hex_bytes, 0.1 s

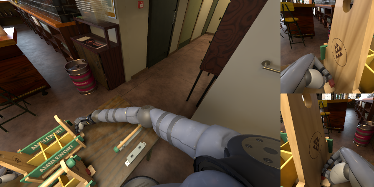R -409 655 298, -43 78 -45, -74 -2 67, 0, tips 18 42 122, 16 59 126, 6 43 74, -10 40 66, -22 39 60. L -588 658 102, 43 79 44, 70 0 -71, 0, tips 7 -47 122, 18 -44 123, 6 -44 74, -10 -40 66, -21 -39 59. Base. Camera 722, 0 71 70, 100 0 0

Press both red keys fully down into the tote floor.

800800800800800800FFF8008167F28017E37F38008007F38008007F3800800800800800800800800800FFF800800800800800800800800800800800800800800800800800800
